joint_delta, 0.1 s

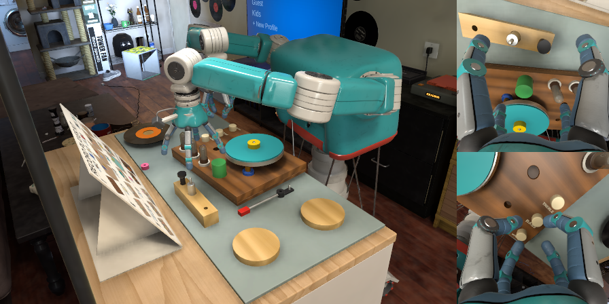R joints 109 30 -66 90 -75 99 -16, 423 -4 136, 0 0 -100, 19 -98 0, 40, tips 0 -27 123, 27 0 123, 0 27 123, -27 0 123. L joints 106 47 -74 69 -78 100 20, 572 190 137, 1 0 -100, 90 -44 1, 126, tips 0 73 123, 72 0 123, 0 -73 123, -72 0 123. Torso joints 273. Base. Camera 789 979 584, -32 -81 -49, -92 40 -6

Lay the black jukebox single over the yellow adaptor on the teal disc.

R496506501503499497499503t500497500i503500500m500503500r497500500 L503498501495501503498500t500500501i501500501r499500501 B500500500
